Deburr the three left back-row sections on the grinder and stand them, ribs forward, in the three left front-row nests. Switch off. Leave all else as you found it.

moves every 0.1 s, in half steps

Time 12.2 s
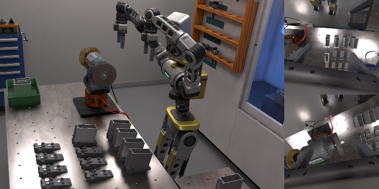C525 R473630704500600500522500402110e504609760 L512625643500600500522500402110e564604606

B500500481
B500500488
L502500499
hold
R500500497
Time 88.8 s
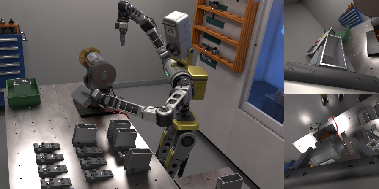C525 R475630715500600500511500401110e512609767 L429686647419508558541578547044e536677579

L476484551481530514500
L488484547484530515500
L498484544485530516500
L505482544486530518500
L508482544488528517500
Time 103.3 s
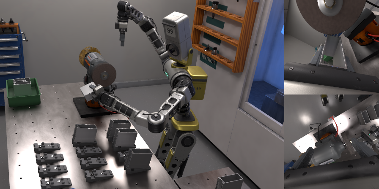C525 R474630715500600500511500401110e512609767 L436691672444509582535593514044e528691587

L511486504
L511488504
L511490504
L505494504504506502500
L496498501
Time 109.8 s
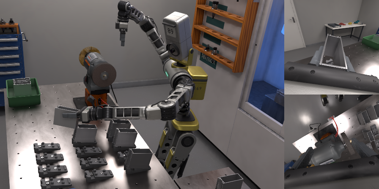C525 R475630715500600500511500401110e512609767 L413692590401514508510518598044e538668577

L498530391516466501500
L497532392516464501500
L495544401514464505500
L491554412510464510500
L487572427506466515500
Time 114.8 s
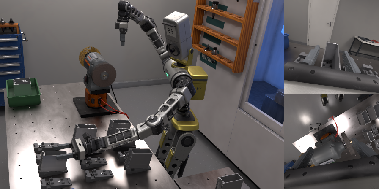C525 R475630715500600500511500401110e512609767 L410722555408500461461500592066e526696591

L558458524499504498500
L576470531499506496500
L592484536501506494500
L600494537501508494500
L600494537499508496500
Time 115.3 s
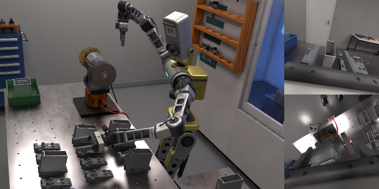C525 R475630715500600500511500401110e512609767 L434715563406504466466501594066e550688576

L600494537499506496500
L602494539501506494500
L600494537501508494500
L602494536501508494500
L602494536501508494500
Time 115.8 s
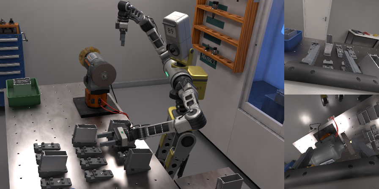C525 R475630715500600500511500401110e512609767 L459713572405508471471502596066e571673571

L600494537501506494500
L600494537501506494500
L600494540500506497500
L590502553500500503500
L572510569498494511500
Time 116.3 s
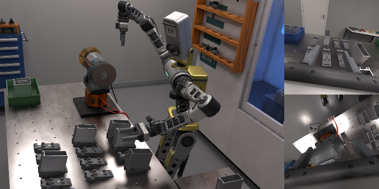C525 R475630715500600500511500401110e512609767 L487711585404510473474503596066e585656573

L547520582497486520500
L525526589498480524500
L507528595499482518500
L496526598498490511500
L493520583e439598519
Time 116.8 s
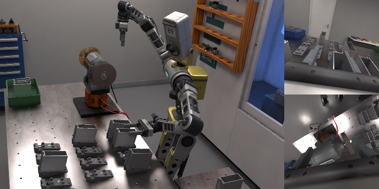C525 R475630715500600500511500401110e512609767 L491718610408496462462500592066e569683572

L490512560
L492506533
hold
hold
hold
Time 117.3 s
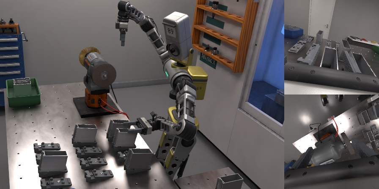C525 R475630715500600500511500401110e512609767 L490719616408496462462500592066e563691575

hold
hold
hold
hold
hold
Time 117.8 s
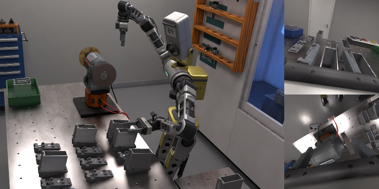C525 R475630715500600500511500401110e512609767 L490719616408496462462500592066e563691575

hold
hold
hold
hold
hold
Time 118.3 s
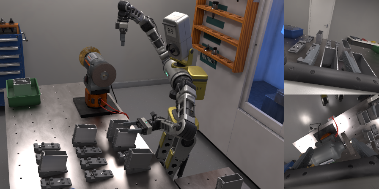C525 R475630715500600500511500401110e512609767 L490719616408496462462500592066e563691575

L496524498502500496500
L490548497504500492500
L490554497
L492544496502500496500
L496526498
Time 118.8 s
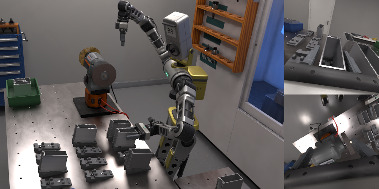C525 R475630715500600500511500401110e512609767 L488729615408500462462500592066e562695576

hold
hold
L500500500
hold
hold
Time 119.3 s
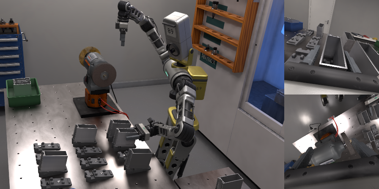C525 R475630715500600500511500401110e512609767 L488730615408501462462500592066e562695576

hold
hold
hold
hold
hold
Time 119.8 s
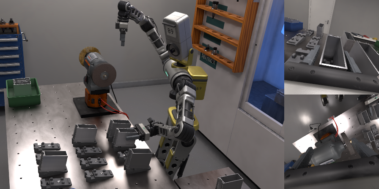C525 R475630715500600500511500401110e512609767 L488730615408501462462500592066e562695576

hold
hold
hold
hold
hold
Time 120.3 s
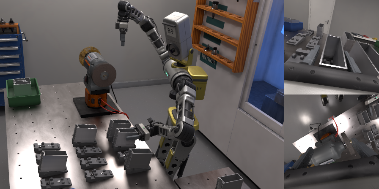C525 R475630715500600500511500401110e512609767 L488730615408501462462500592066e562695576

hold
hold
hold
hold
hold
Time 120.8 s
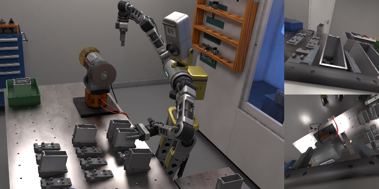C525 R475630715500600500511500401110e512609767 L488730615408501462462500592066e562695576

hold
hold
L500500500500500500460
L500500500500500500460
L500500500500500500460
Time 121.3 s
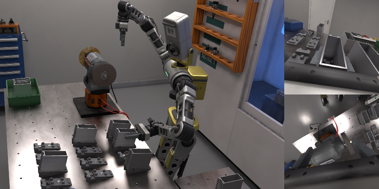C525 R475630715500600500511500401110e512609767 L488730615408501462462500592044e562695576

L500500500500500500490
L498500501500500500490
L498500501500500500490
hold
L500484500
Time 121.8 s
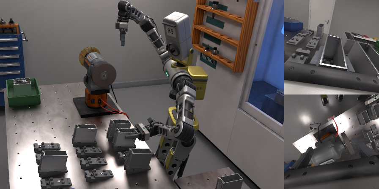C525 R475630715500600500511500401110e512609767 L488730615408501462462500592044e562695576

L501460502
L486432501492504503500
L461414502485512506500
L443404501480516510500
L436404501476518511500
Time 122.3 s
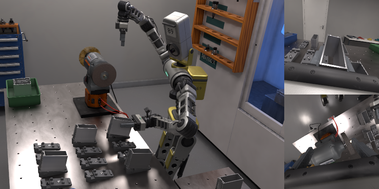C525 R475630715500600500511500401110e512609767 L481712615405494469468507595044e563687573

L434414509472520509500
L434426519470524507500
L436444528471526504500
L441462535471526502500
L446474541472526499500
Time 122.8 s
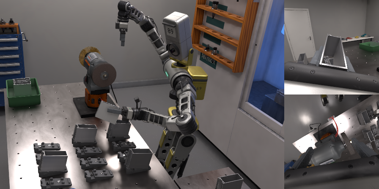C525 R475630715500600500511500401110e512609767 L462694622401484495490533594044e562681572

L448480544472526499500e476494501
L449484546472526499500
L449486546472526499500
L449486546472526499500
L449486546472526499500
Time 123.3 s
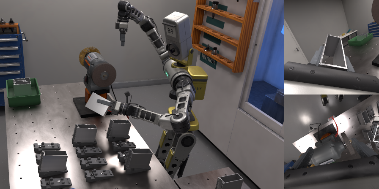C525 R475630715500600500511500401110e512609767 L450690633403487520510554583044e555681573

L449486546472526499500
L451486544472526499500
L452486543472526499500
L452488543472526499500
L455488544473526500500
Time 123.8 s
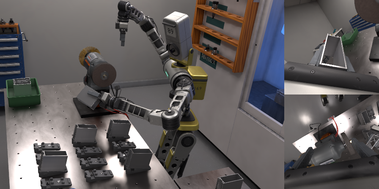C525 R475630715500600500511500401110e512609767 L437686645411496546528573562044e543679576

L461488542475528504500
L467488540475530506500
L472488539478530507500
L478488537480530510500
L484488535483530510500
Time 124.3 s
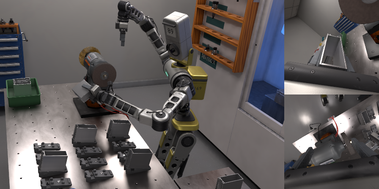C525 R475630715500600500511500401110e512609767 L428683657429504570537587532044e532686583

L489488536484530512500
L493484538484532512500
L498486541487524510500
L508482544493514508500
L512488536
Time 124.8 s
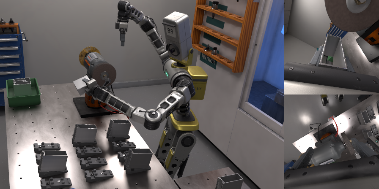C525 R475630715500600500511500401110e512609767 L428679666444507583535593515044e523689591

L508494517
L502498503500500500500
hold
hold
hold
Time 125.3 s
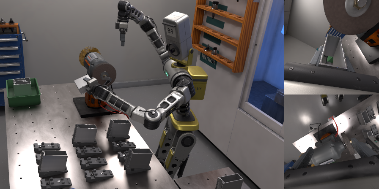C525 R475630715500600500511500401110e512609767 L429679668445508583535593515044e522688591

hold
hold
hold
hold
hold
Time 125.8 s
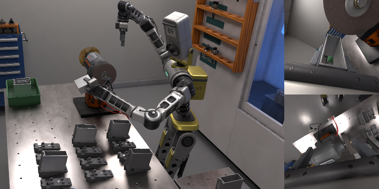C525 R475630715500600500511500401110e512609767 L429679668445508583535593515044e522688591

hold
hold
hold
hold
L501498502
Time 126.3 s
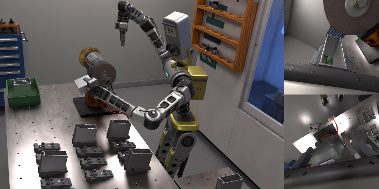C525 R475630715500600500511500401110e512609767 L429679668445508583535593515044e522688591

L508494507500502500500
L515488514
L518486514501502502500
L517486510
L512488509
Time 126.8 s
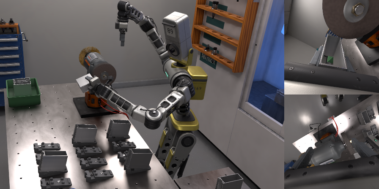C525 R474630715500600500511500401110e512609767 L431677670444508583535593514044e523687589

L510488513
hold
L508488514
L508486514
L508486514
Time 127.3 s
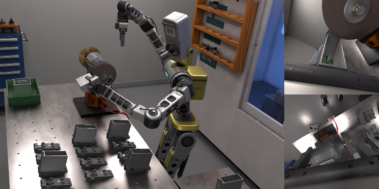C525 R474630715500600500511500401110e512609767 L431677671444508582534593514044e523686590

L509488516
L508488517
L507488520
L507488520
L507486520
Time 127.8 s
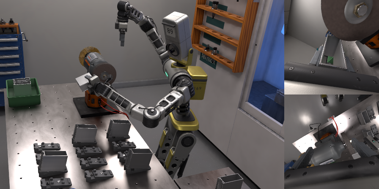C525 R474630715500600500511500401110e512609767 L430677673444509582534593514044e521686591

L508486521
L508484521
L510486523
L510484523
L511484524
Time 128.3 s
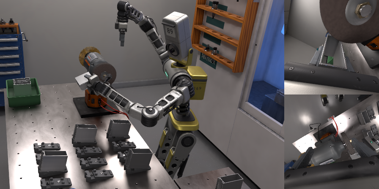C525 R474630715500600500511500401110e512609767 L428677676444509582534593514044e520685592

L509482526
L510482527
L510482527
L509480526
L509482526
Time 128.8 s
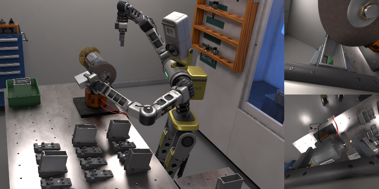C525 R474630715500600500511500401110e512609767 L427677680444508582534593514044e517685594

L509484526503504500500
L509482526
L509484526
L509484526
L509482526
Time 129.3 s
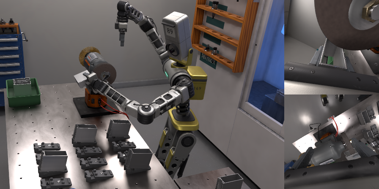C525 R474630715500600500511500401110e512609767 L425677684444509583534593513044e515685597

L508482524
L508482524
L508484524
L508484524
L508484524502500499500
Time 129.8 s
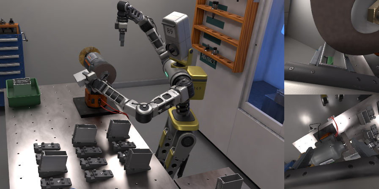C525 R474630715500600500511500401110e512609767 L424677687445508583534593513044e513685599

L507482522
L507484522
L508486524
L507486522
L507484522
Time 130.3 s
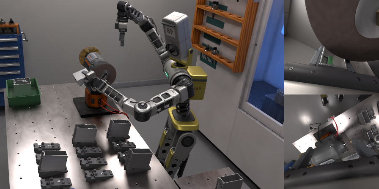C525 R474630715500600500511500401110e512609767 L422677691444508583534593514044e511684602

L506484521
L506486521500498497500
L508486517
hold
L512486509502500499500
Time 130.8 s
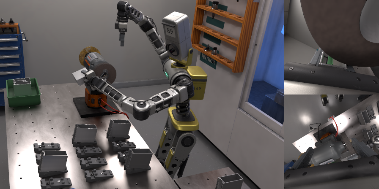C525 R474630715500600500511500401110e512609767 L421677693444508582534593514044e509683603

hold
hold
L509486516
L507486520
L507486520
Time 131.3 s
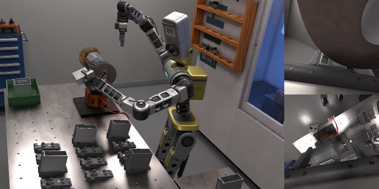C525 R474630715500600500511500401110e512609767 L421677694444508583534593514044e509684604

L508486517
L510488513
L512492509
L514494509
L514494509
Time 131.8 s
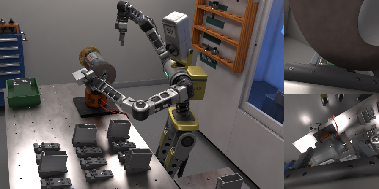C525 R474630715500600500511500401110e512609767 L421678695444507583533593514044e508684605

L513494510
L513494510
L514496509
L514496509
L514496509
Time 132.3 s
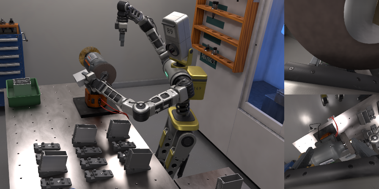C525 R474630715500600500511500401110e512609767 L422681695444508583534593514044e509686605

L516496511499498498500
L516496511
L516496511
L516496511
L516496511
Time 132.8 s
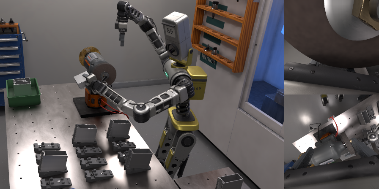C525 R474630715500600500511500401110e512609767 L423684695444508582534593515044e510687604

L516494511
L516494511
L516496511
L516496511
L514496512
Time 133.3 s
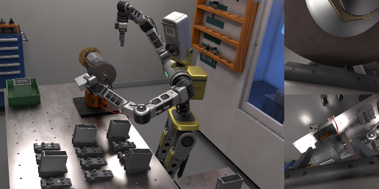C525 R474630715500600500511500401110e512609767 L424687696444508582535592515044e511689604

L514496512
L516494511
L516494511
L514492512
L513490510
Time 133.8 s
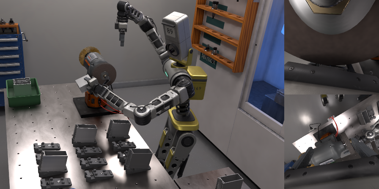C525 R474630715500600500511500401110e512609767 L425690696444508582536592515044e511691604

L513490510
L513490510
L513488508
L514484505
L514482499
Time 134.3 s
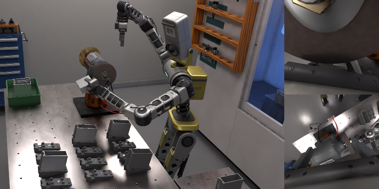C525 R474630715500600500511500401110e512609767 L426691696444508582536592515044e512692604

L516482498498500504500
L518480497
L518482497e504478485
L518480497498502504500e504480485
L518480497e505484486
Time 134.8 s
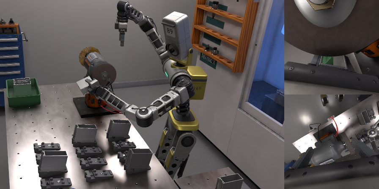C525 R474630715500600500511500401110e512609767 L427691693444508583536592515044e514692601

L518480497e506490488
L518480497e506490488
L519480498500502503500e506492488
L519480498e506490488
L517480502
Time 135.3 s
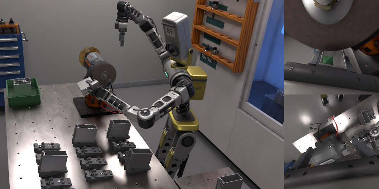C525 R474630715500600500511500401110e512609767 L429691689445509583536592515044e516692599

hold
hold
L516480505
L519478498
L520478497
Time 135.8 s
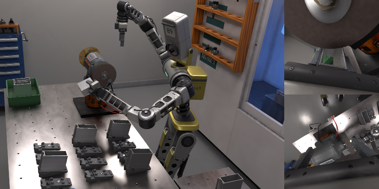C525 R474630715500600500511500401110e512609767 L430691688444509583536592514044e517692598

L519478498501504504500
L520480500
L522480499
L522478499
L520476497502504506500
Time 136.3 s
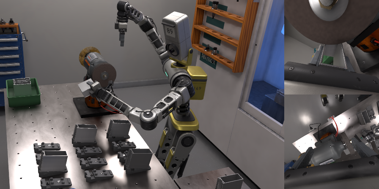C525 R474630715500600500511500401110e512609767 L431691684445509583537592514044e519692595

L522476499
L523478500
L521478502
L522476499
L522478499
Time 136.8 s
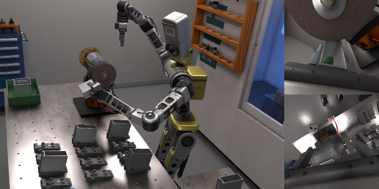C525 R474630715500600500511500401110e512609767 L433691681445510583536592514044e522692593

L521478502
L520478500
L520480500
L520482500
L517482500
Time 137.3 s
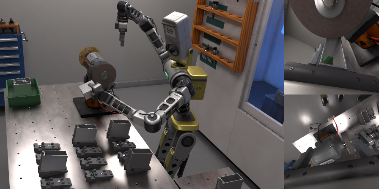C525 R474630715500600500511500401110e512609767 L434691678444509583536592514044e524693591

L517482500
L517484500504506505500
L516484501
L516484501
L516484501
